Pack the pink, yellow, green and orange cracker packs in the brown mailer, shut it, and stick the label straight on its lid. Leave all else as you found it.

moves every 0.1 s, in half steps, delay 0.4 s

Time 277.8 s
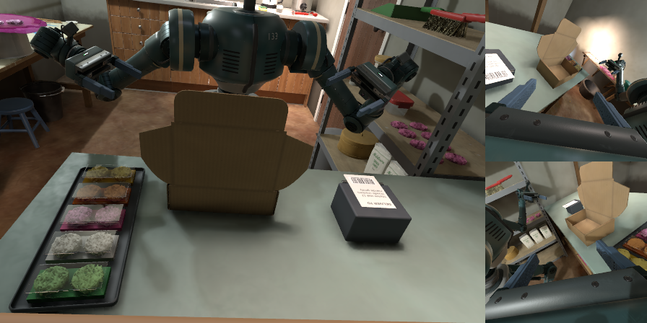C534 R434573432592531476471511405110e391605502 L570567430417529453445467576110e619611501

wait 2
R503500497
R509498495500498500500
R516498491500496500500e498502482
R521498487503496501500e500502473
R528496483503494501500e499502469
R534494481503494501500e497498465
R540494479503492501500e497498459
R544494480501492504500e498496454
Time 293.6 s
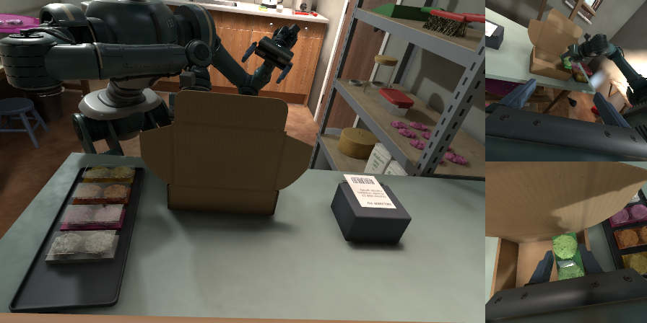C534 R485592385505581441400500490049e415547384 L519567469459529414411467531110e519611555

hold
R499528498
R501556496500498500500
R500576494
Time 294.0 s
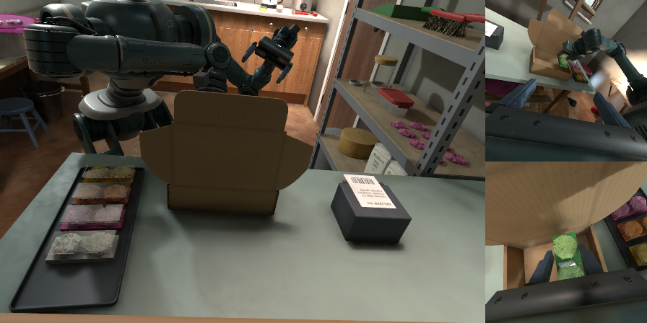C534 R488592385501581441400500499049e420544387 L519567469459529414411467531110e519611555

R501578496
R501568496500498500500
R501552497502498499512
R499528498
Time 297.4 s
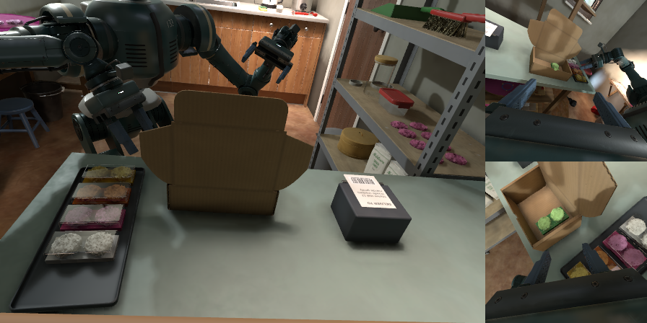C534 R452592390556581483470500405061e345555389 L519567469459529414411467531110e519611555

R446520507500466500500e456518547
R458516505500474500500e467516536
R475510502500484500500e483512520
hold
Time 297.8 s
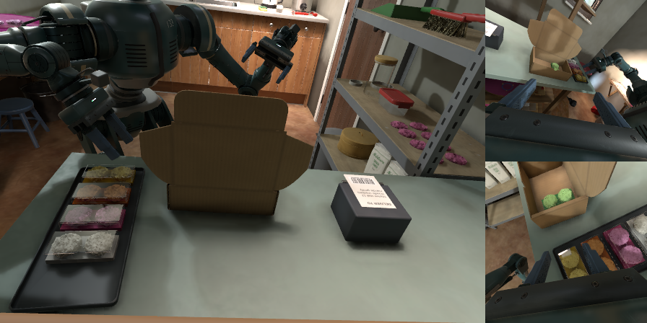C534 R439596391559581498496500400061e331559400 L519567469459529414411467531110e519611555

R498502501
hold
R502502499
R511518496501498502500
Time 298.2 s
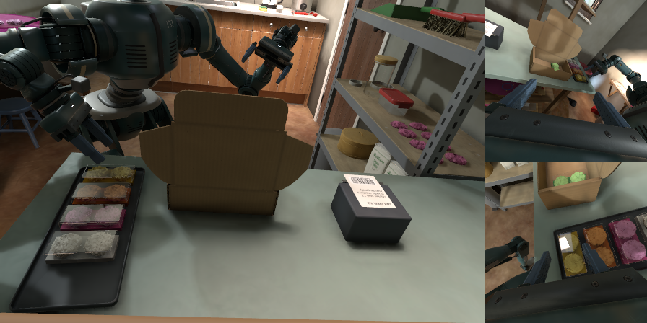C534 R432599392559580507512500401061e327562405 L519567469459529414411467531110e519611555

R521534493501496502500
R521544493
R516542497
R513542500
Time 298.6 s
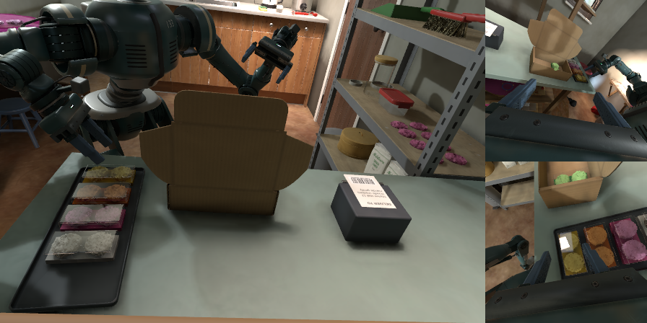C534 R432600392558581507512500401061e327562404 L519567469459529414411467531110e519611555

R511536501
R506524500
hold
hold
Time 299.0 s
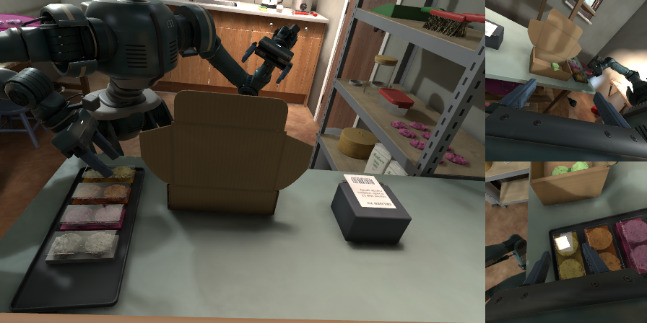C534 R436609391558581508514500401061e331560400 L519567469459529414411467531110e519611555

R500498500500498500497
R500500500500498500496
R500500500
R500500500500500500497
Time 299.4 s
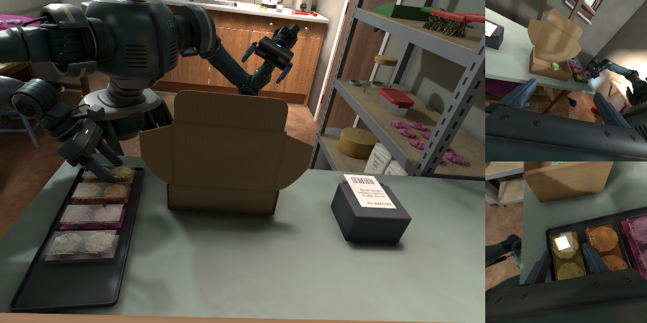C534 R437612391558581508514500401061e332560399 L519567469459529414411467531110e519611555

hold
R500500500500500500497
hold
R500500500500500500497
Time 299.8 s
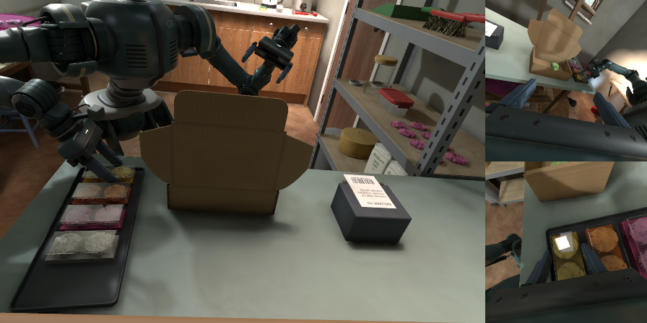C534 R437612391558581509514500401054e332560399 L519567469459529414411467531110e519611555

hold
hold
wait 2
R498472501
R497446499500504500500
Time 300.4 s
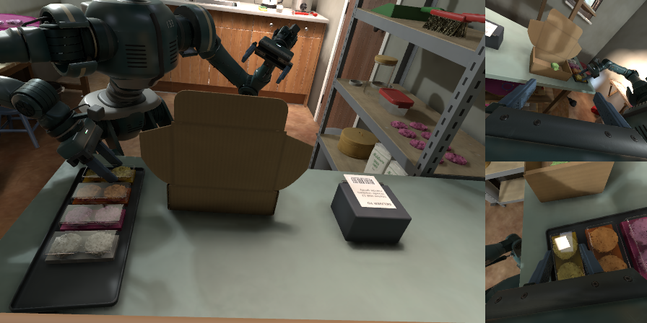C534 R437612391558581509514500401050e332560399 L519567469459529414411467531110e519611555

R508438498499516498500
R522450495499528498500
R530466495498534501500
R532478496498536501500
R532486496500536500500
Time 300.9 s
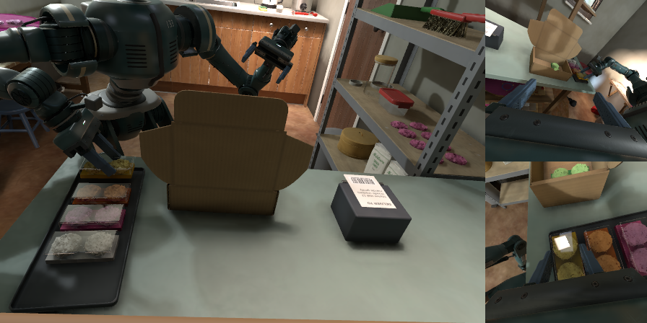C534 R437604391559581506510500400050e331560400 L519567469459529414411467531110e519611555

R534486494500538500500
R534486494500538500500
R532484496499538498500
R530484497499538498500e555478468
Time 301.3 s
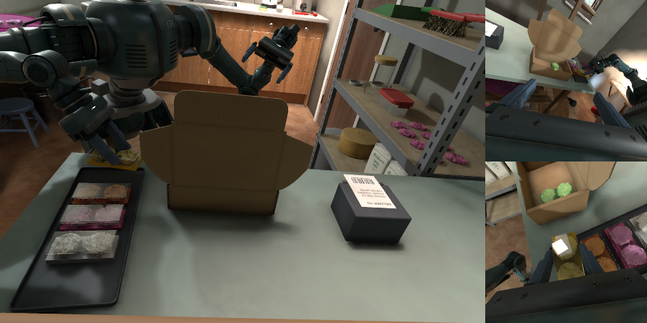C534 R443598390558581491485500401050e337558395 L519567469459529414411467531110e519611555

R530486497500538500500
R532486494500538500500
R534486495499538498500
R541488496499538498500
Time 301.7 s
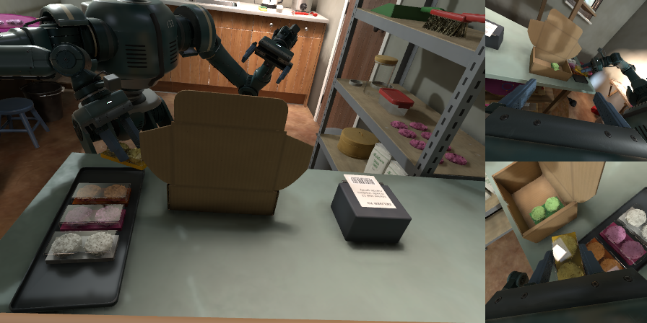C534 R451595389553581474456500410050e347555388 L519567469459529414411467531110e519611555

R547490496500538500500
R555492495498538501500
R563494495498536501500e613472487
R572498494499536498500e619472498
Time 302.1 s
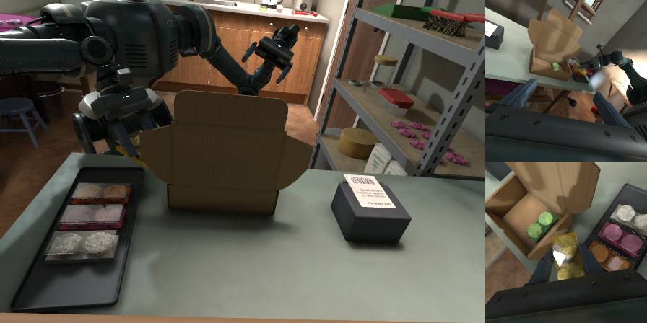C534 R457593388546581463436500423050e363550381 L519567469459529414411467531110e519611555

R578498494499538498500
R582498495499538498500
R585500496498536501500
R585500496498536501500
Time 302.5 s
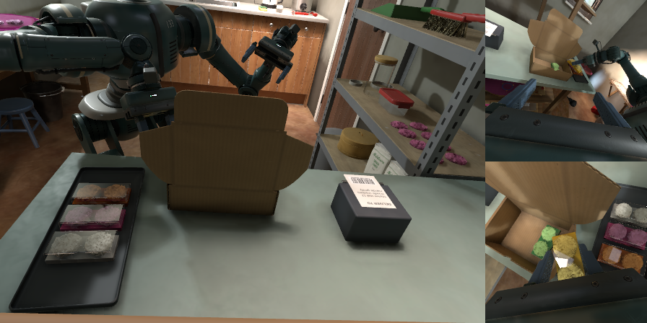C534 R470592387534581452418500442050e386545378 L519567469459529414411467531110e519611555

R585500496499536498500
R585498496499536498500
R581500497499536498500
R571500499497532499500
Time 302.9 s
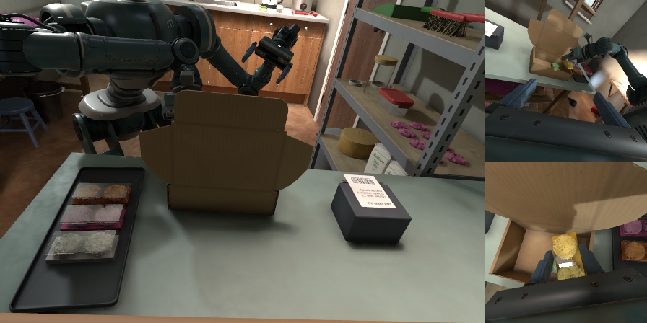C534 R488592387519581445406499466050e411543383 L519567469459530414411467531110e519611555

R558500498497524499500
R533500498499512498500
R512500498499504498500
hold
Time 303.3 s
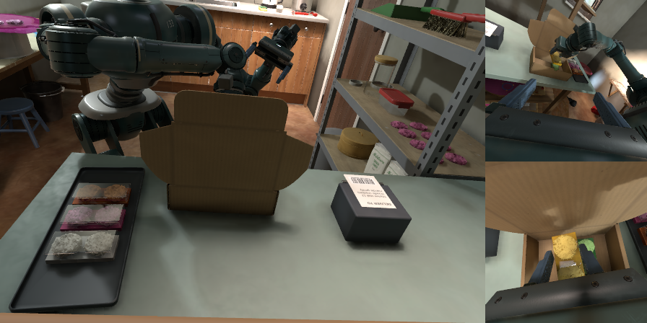C534 R506592386503581441400499494050e431545393 L519567469459530414411467531110e519611555

hold
R499526496
R499556492
R499578490
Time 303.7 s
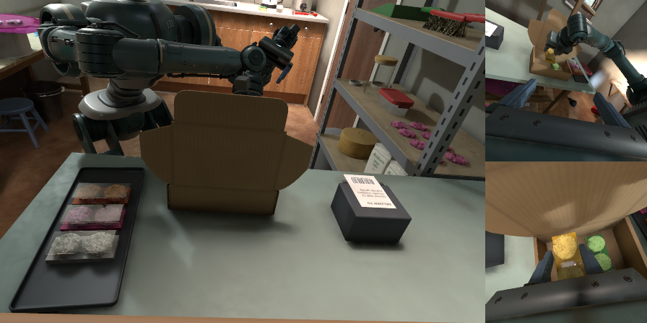C534 R509592386502581441400500497050e436545397 L519567469459529414411467531110e519611555

R499580492
R500570494
R501554497500498500511
R500528500
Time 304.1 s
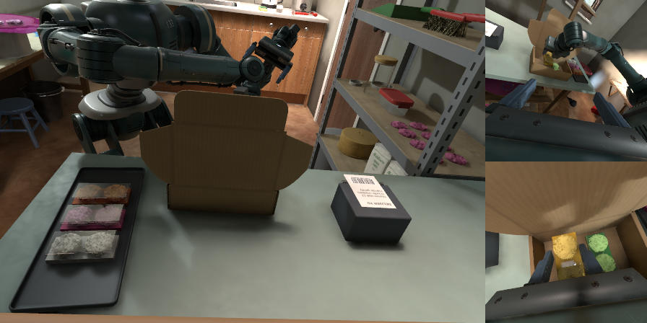C534 R509602385502581441400500497050e436550396 L519567469459529414411467531110e519611555

R498510501
hold
hold
hold
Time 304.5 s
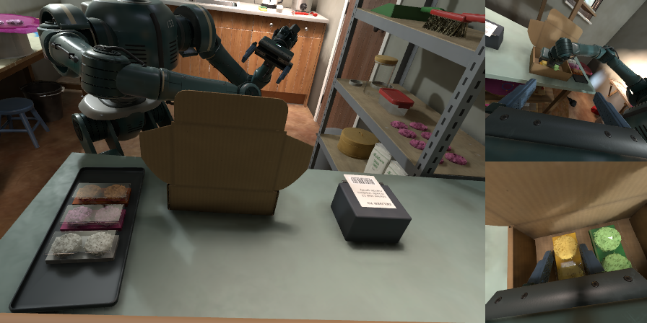C534 R509613384502581441400500497061e437556396 L519567469459529414411467531110e519611555

R501472504
R498442507
R480422509500492500500e474448485
R458424507500484500500e448448468
R436442503500474500500
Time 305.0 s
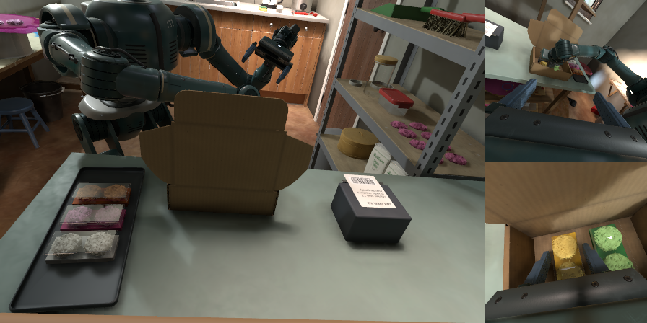C534 R508612384502581441400500497061e437555396 L519567469459529414411467531110e519611555

R422466499499466498500
R413482498499462498500
R411486499500462500500
R414488500500462500500
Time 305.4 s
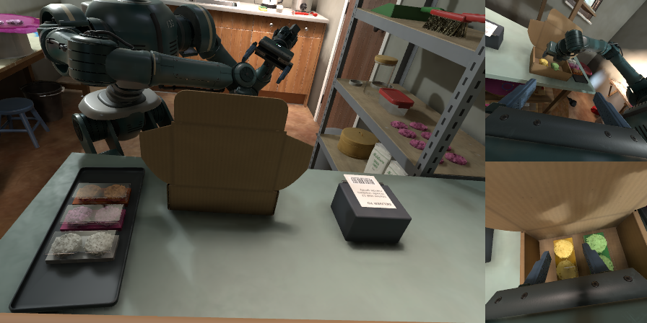C534 R503598386507580441401501489061e427546390 L519567469459529414411467531110e519611555

R414488500500462500500
R415488497499464498500
R417488497499464498500
R424492497499462498500
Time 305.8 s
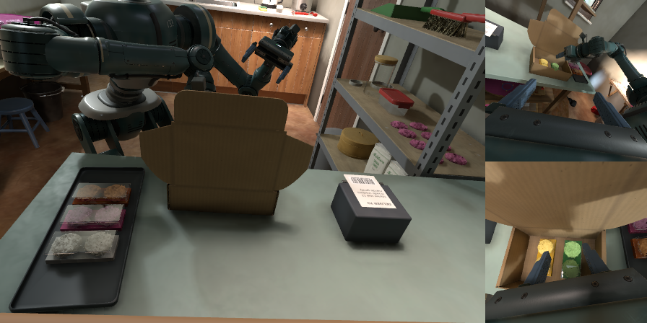C534 R485593385524579444407502463061e403544380 L519567469459529414411467531110e519611555

R430494497500462500500
R439500492500462500500
R448506487499462498500
R455512485499462498500
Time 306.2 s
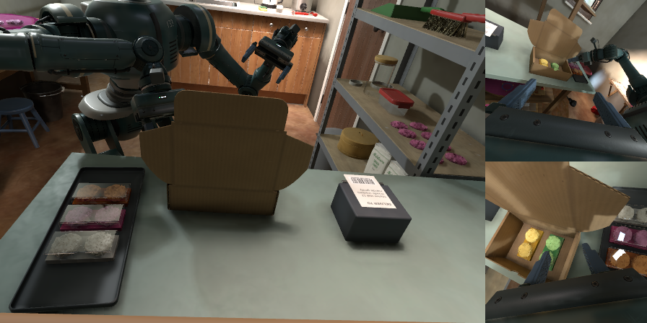C534 R468590385540578452421503439061e375547379 L519567469459529414411467531110e519611555

R462514485497462499500
R464514484497462499500
R464516484499462498500
R465516484499462498500
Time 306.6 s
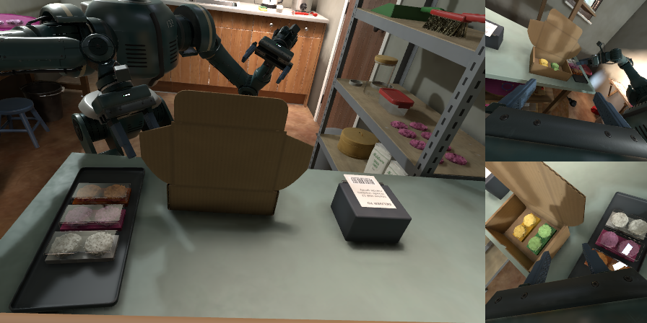C534 R456591383553577464440503420061e352553385 L519567469459529414411467531110e519611555

R465516482497462499500
R463516482497462499500
R464516484497462499500
R464516484497462499500
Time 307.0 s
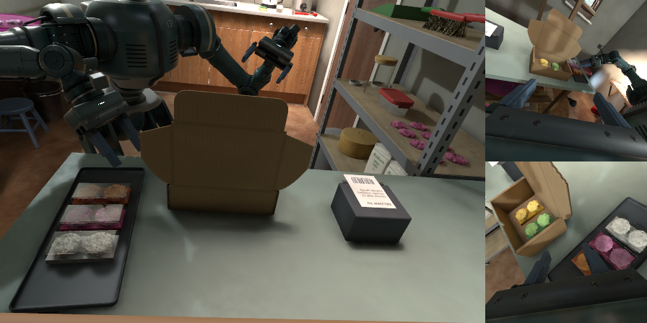C534 R448593379562575478464503407061e338558394 L519567469459529414411467531110e519611555

R464516484499462498500
R469512487499466498500
R474510489497472499500
R486506496497484499500
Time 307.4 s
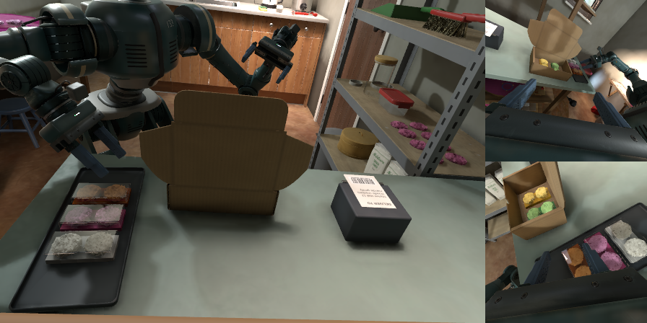C534 R441596376567574494489501401061e331560400 L519567469459529414411467531110e519611555

hold
R500500500500498500500
hold
hold
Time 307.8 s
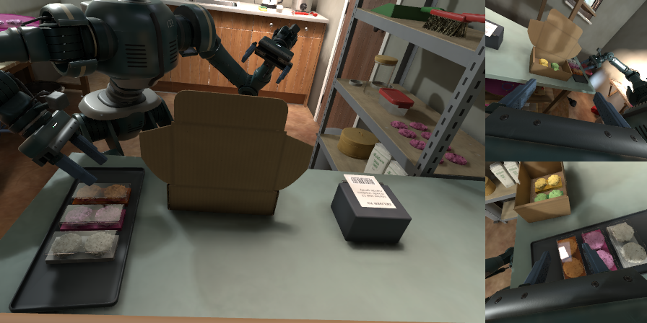C534 R434599373568573508511500401061e330560401 L519567469459529414411467531110e519611555

R509520501
R518538503
R520548502
R515544501
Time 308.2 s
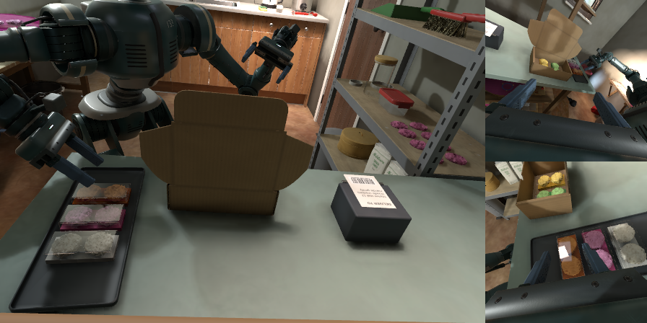C534 R434599373568573509513500401061e330560401 L519567469459529414411467531110e519611555

R513542502
R511538503500498500500
R507524502
hold
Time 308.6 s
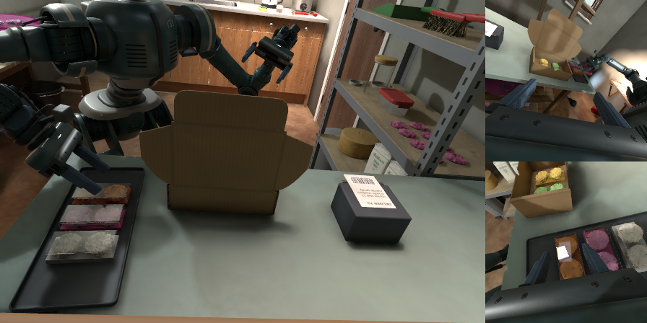C534 R437606373568573509513500401061e333560399 L519567469459529414411467531110e519611555

hold
R497500499500502500497
hold
R500500500500500500497
